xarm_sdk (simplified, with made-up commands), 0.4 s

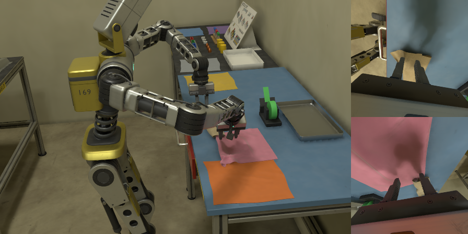R 466 -71 917, 0 50 -86, -100 0 0, 51. L 395 177 926, 0 -17 -99, 100 -1 0, 27. Base. Camera 198 -1478 1713, 4 90 -44, 100 -7 -6
right.set_servo_cartesian([466.0, -70.6, 916.7, 179.9, 30.1, -90.1])
right.set_gripper_position(395)
left.set_servo_cartesian([394.5, 177.0, 925.9, -179.9, 9.6, 89.7])
left.set_gripper_position(209)
base.move(0.0, 0.0, 0.0)

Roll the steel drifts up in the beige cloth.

right.set_servo_cartesian([465.9, -70.7, 903.9, 179.9, 30.1, -90.1])
left.set_servo_cartesian([391.1, 176.9, 910.2, -180.0, 9.6, 89.7])
left.set_gripper_position(239)
base.move(-0.1, 0.0, 0.0)
